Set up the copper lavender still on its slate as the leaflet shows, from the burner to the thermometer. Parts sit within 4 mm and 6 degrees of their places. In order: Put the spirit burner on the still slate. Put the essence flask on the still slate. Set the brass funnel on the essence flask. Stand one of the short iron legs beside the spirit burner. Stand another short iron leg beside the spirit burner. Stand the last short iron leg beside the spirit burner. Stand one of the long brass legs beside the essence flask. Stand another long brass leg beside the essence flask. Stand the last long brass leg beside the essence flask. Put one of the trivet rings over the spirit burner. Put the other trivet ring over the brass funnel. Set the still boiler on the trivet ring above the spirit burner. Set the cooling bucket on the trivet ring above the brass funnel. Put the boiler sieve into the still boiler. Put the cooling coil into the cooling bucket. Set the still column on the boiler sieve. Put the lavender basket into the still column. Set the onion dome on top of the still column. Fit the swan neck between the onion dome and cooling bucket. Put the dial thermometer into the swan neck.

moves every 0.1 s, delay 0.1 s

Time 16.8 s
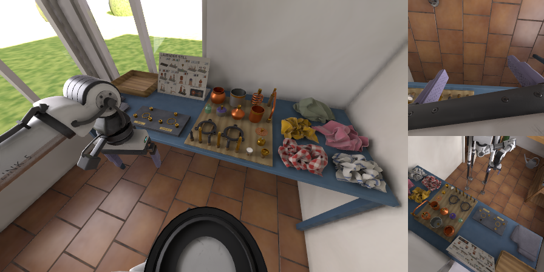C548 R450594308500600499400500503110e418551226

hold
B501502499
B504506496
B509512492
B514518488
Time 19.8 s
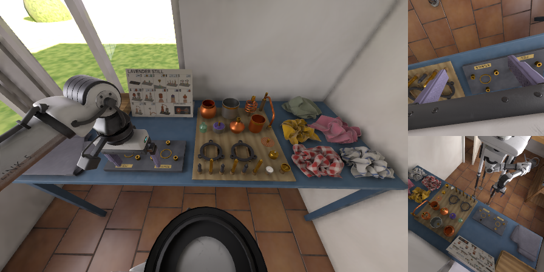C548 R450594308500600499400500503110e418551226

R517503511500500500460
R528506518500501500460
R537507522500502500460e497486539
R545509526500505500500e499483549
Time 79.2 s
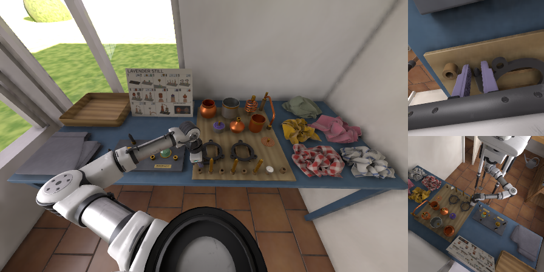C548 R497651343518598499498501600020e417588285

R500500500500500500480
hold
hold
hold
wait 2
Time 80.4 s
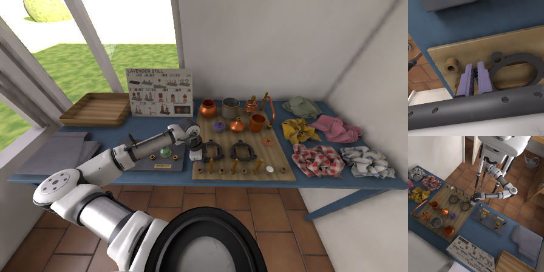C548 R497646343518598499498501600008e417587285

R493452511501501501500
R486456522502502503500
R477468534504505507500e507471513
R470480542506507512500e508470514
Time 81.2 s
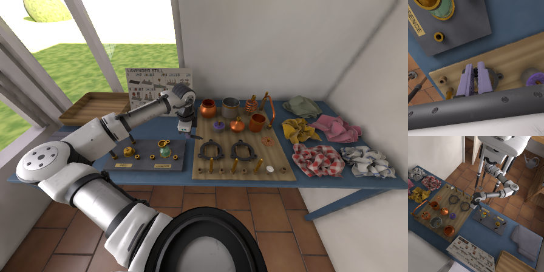C548 R480623365495599512514489598008e420568292

R470500524510509516500e502486499
R471499521510509516500
R471498517510509516500
R471498514509510516500
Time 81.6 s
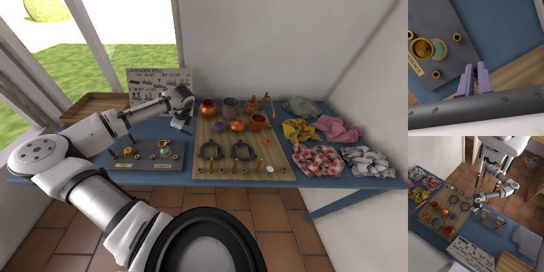C548 R467622375476593526530481593009e421563293

R471498511509510516500
R472498508509509516500
R473497504510509516500e495490484
R473497501509509516500e494490481
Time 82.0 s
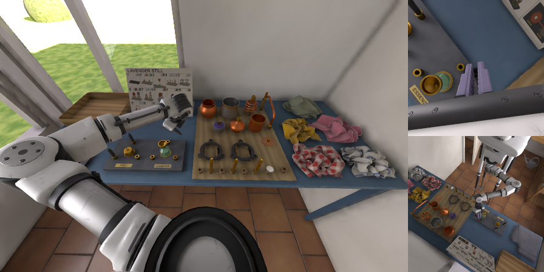C548 R456621379461582542547479586009e420560288

R473497499509510515500e493492478
R473497496509510515500
R472496492509509516500
R473496489509509516500
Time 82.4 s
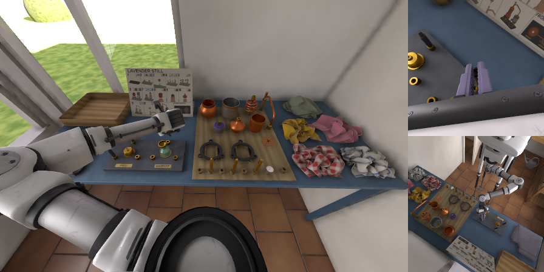C548 R444621378452566558563480575009e417557280

R473496486509509516500
R473497483509510515500
R473497478509510515500
R473496474510509516500
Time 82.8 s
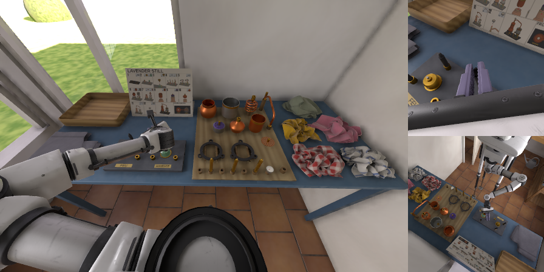C548 R433619372448546572576487563008e414556266

R472496469510509516500
R471497465509509515500
R472500462507508512500
R476503464505505509500
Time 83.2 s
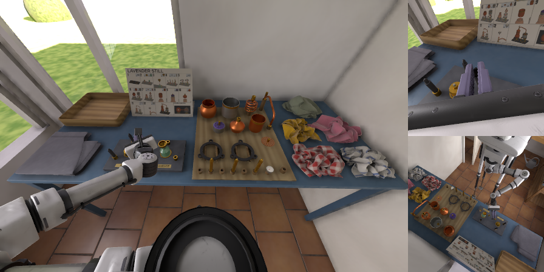C548 R422618359450525583585497552008e412559244

R485509476503503505500
R493513489
R498510498
hold
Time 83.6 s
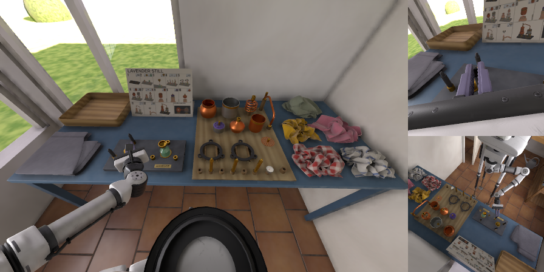C548 R416622351453519586588500548008e414564229

hold
hold
R499505500e499501501
R499511499e499509503
R499513499e498510500
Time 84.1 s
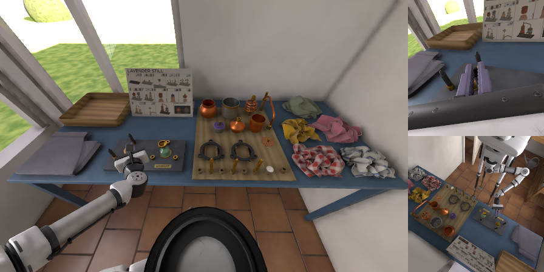C548 R416623351453519586588500548008e413565229

R500510500e499511502
R501508500e499508502
R500508500e499507501
R500508500e499507501
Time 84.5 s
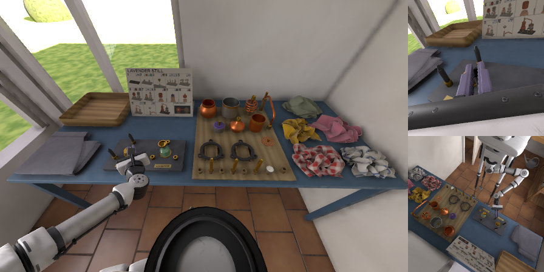C548 R416627351452519586587500548008e413569230

R500508500e499507501
R500505499e500505501
Re500501500
hold
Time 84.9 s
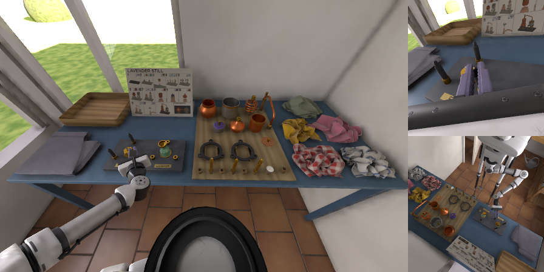C548 R416630351453519586588500548008e412572230

hold
R500501500500500499515
hold
hold
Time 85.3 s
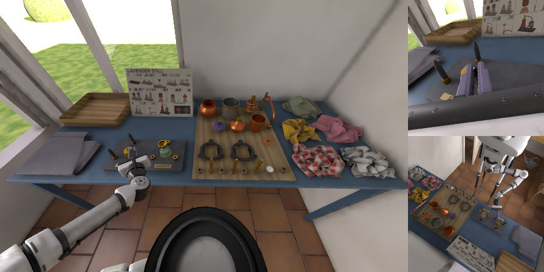C548 R416630351453519586588499548008e412572230

hold
R500498500
R500491500
R500482500
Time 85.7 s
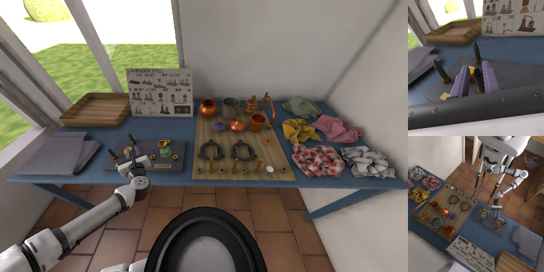C548 R416630351453519586588499548023e412572230

R502469502
R505462506500500500512
R517466517498498498500
R529477529496495494500
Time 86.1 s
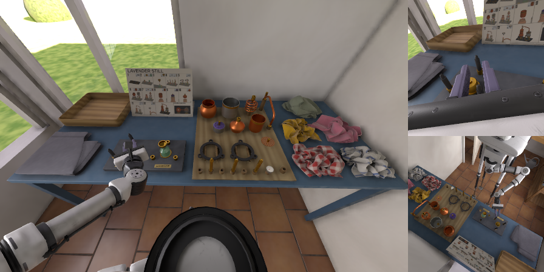C548 R417617352452519586587499549023e414562230

R537489536494493490500
R539496534493491488500
R538500528491490486500
R538503524491490486500
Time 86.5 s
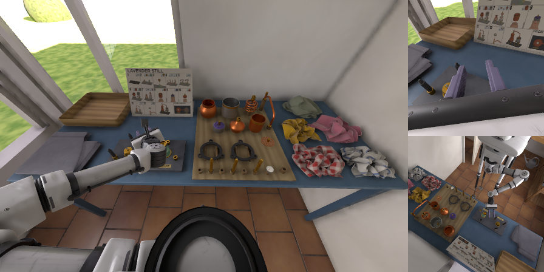C548 R432613366448534578581492558035e413554252

R536504519491490486500
R535505515491490486500e510500547
R534504511491490485500e511499540
R535503507491490485500e512502537
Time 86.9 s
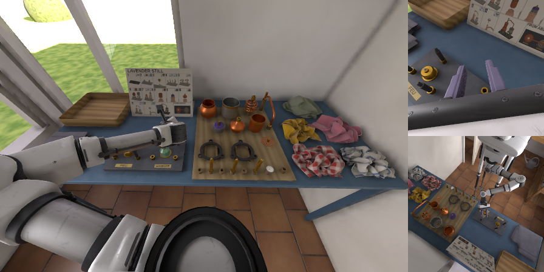C548 R447614373446554565569485570035e416554273

R534503503491490486500
R534503501491490486500
R533504497491490486500
R532503494491490486500
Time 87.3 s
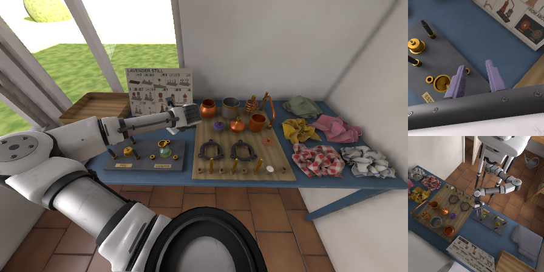C548 R461615374451571549555482582035e421555288

R532503491491490486500
R532503488491490485500
R532503484491490485500e506508514
R531502481491490486500
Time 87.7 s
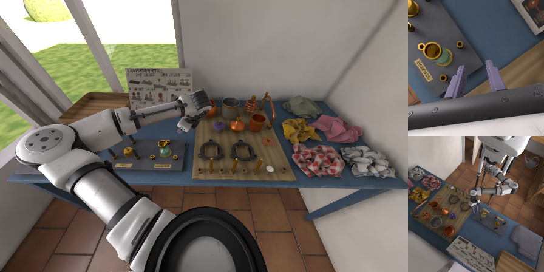C548 R474616370461586533539483591035e424560296

R532501477492490486500
R532502474491490486500
R532502470491490486500
R532501466491490486500e500500500
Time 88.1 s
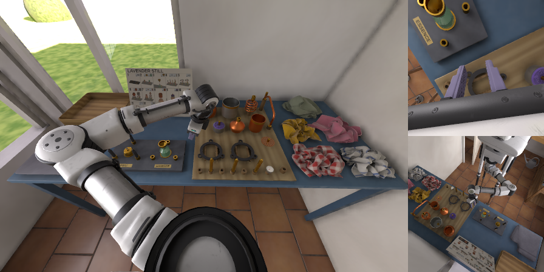C548 R487617360475595517522488597035e426564301

R533501460491490485500e499492495
R533501456491490486500e495498493
R530501457493492488500e496506495
R525501462495494491500e496508496
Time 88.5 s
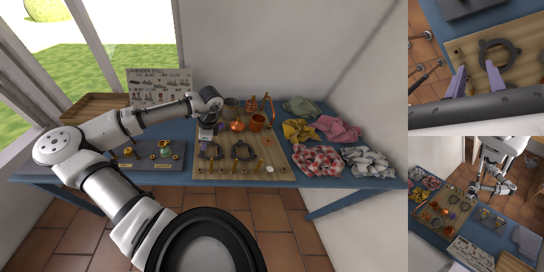C548 R501617344493600503507497600035e425564300

R518500470496496495500e498502498
R511500479
R505500489499500499500
hold
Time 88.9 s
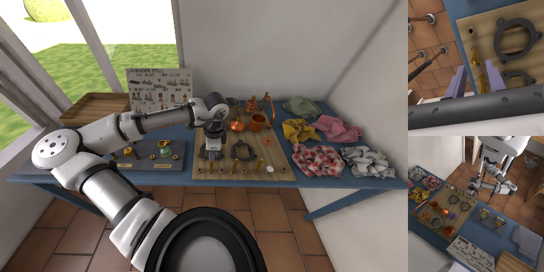C548 R507617332499600499502501600035e425565299

R500501500
hold
R500502500
R500508500
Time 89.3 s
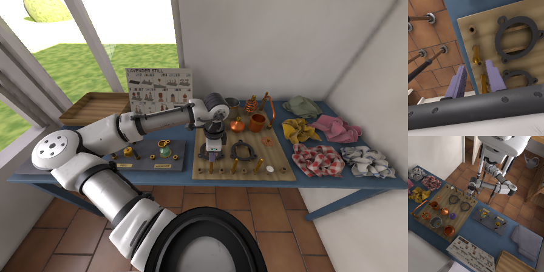C548 R507618332499600499502501600035e424565299

R500517501
R501526501
R501530500
R500527500
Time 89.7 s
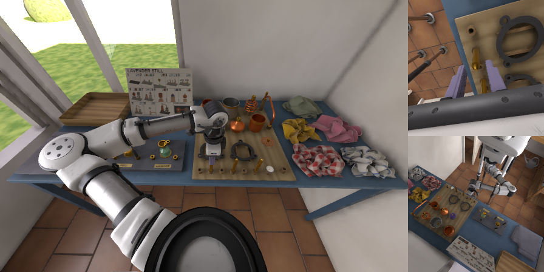C548 R508625332499600499502501600035e424569299

R499519500e500506500
R500510500
hold
hold
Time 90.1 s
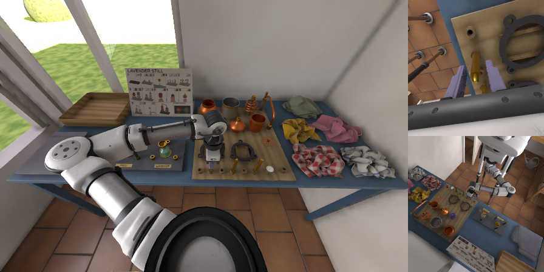C548 R508632332499600499502501600035e424572300

R500500500500500500464
hold
hold
hold
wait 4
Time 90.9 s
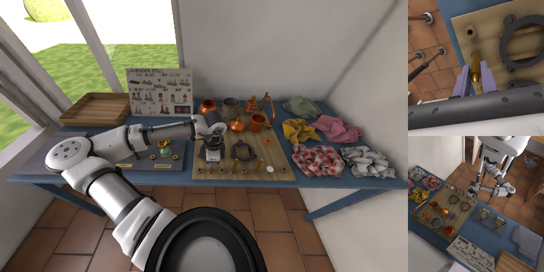C548 R508632332499600499502501600015e424573300

hold
hold
R499491500
R496482499
R484474497
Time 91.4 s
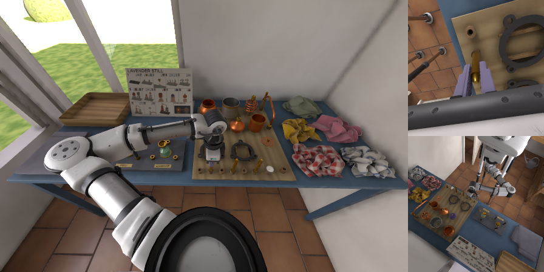C548 R507630332499600499503501600015e424572299

R471473494
R458477493
R450485493e478499448
R444491497e480502445
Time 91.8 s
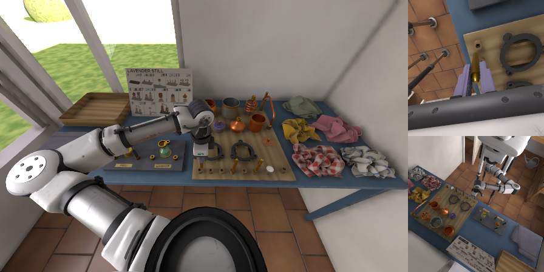C548 R494621330500600499503501600015e418569288

R443495501e485506450
R443497505e490509458
R444498510e493506465
R445498515e496504475
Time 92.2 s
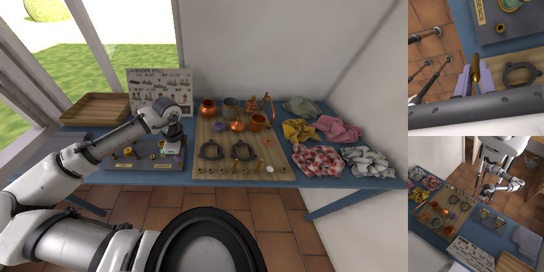C548 R471619331500600499503501600015e411572267

R446499520e498504485
R448500524e499502493
R451501528
R457503529
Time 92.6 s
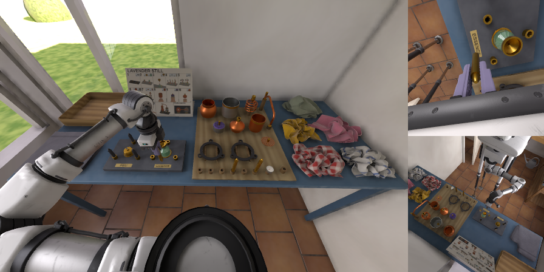C548 R450618339500600498503502600015e410573260

R464506527
R476509520
R488511512
R496507505
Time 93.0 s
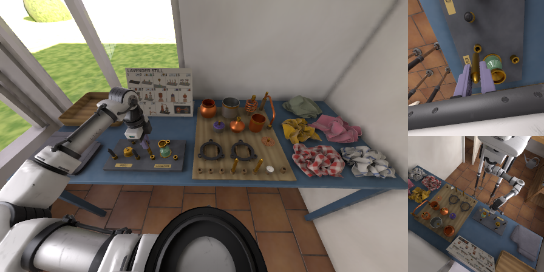C548 R436621348500600498503502600015e411575263

hold
hold
R501500501
R501501501
R501505500e500500500
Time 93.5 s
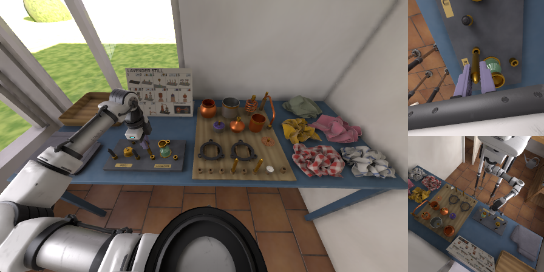C548 R436622349500600499503501600015e411576264

R501508500e500501500
R501509500e500502500
R501509500
R501508500
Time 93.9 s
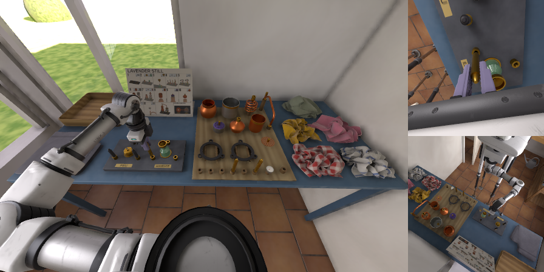C548 R436626349500600499503501600015e411577264

R500507500
R500507500
R501507500
R501504500
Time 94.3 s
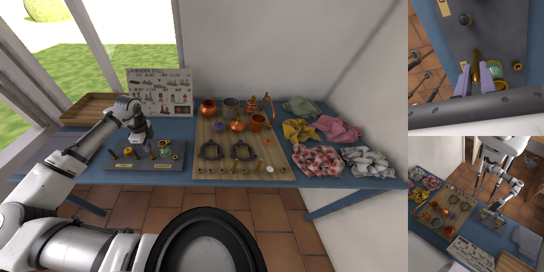C548 R436629349500600498503502600015e411579264

hold
hold
R500502500500500499515
hold
hold
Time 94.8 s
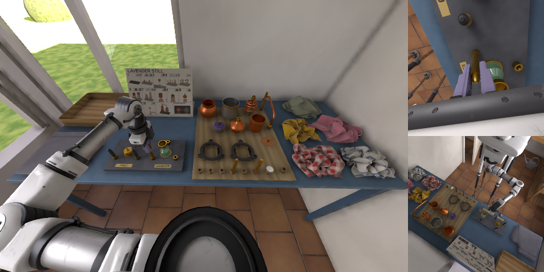C548 R436630349500600499503501600015e410580264

hold
hold
hold
hold
hold
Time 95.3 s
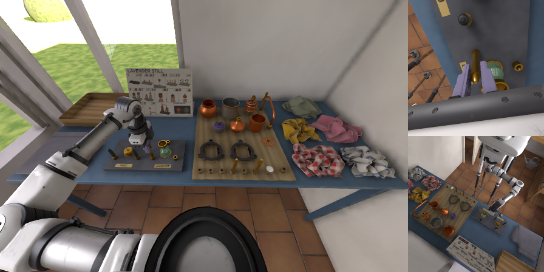C548 R436630349500600499503501600025e410580264

hold
hold
R500495500
R500487500
R505477499
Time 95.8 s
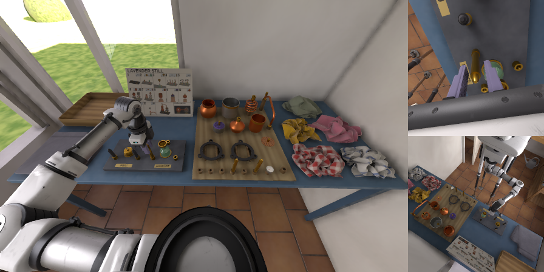C548 R436629349500600499503501600030e410580264

R515471498e501482504
R529472496500500500506
R543480492
R553489490e503492514
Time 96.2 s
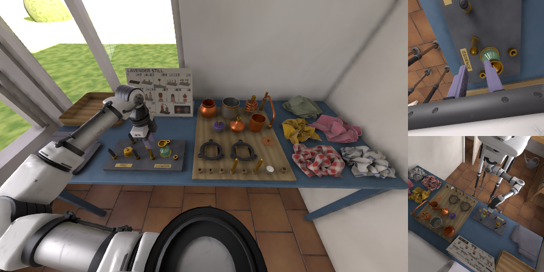C548 R444618348500600499502501600030e411574265

R557494490e504492518
R557495490e506492523
R557497490e508493527
R557497490e509492529
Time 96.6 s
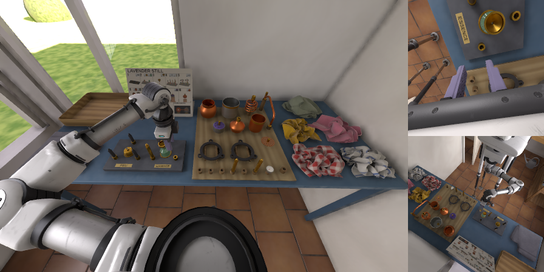C548 R467615344499600499502501600036e413571272

R557497490e512492533
R557497490e515491536
R557497490e518489538
R557498489e522488540
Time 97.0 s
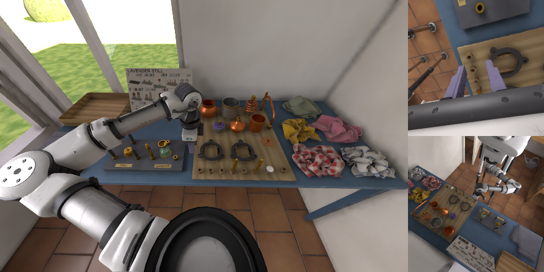C548 R491614339499600499502501600036e417567286

R557498489
R556499490
R557500490e535489543
R554502490e538488540
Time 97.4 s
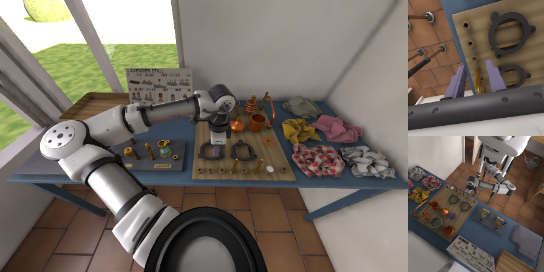C548 R514613335499600499502501600036e428562303

R549503491
R537507494
R522511496
R510510498
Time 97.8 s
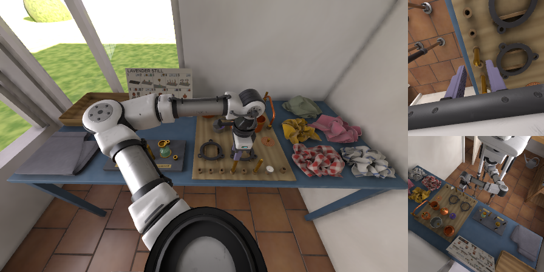C548 R532615332499600499502501600036e442559318

hold
hold
hold
R500509501
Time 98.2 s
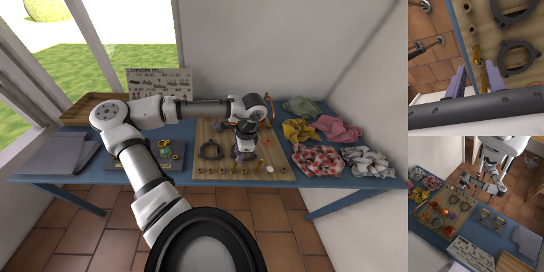C548 R533617332499600499502501600036e444560320

R500518501
R500527501e502510503
R500531500e502511503
R500527500
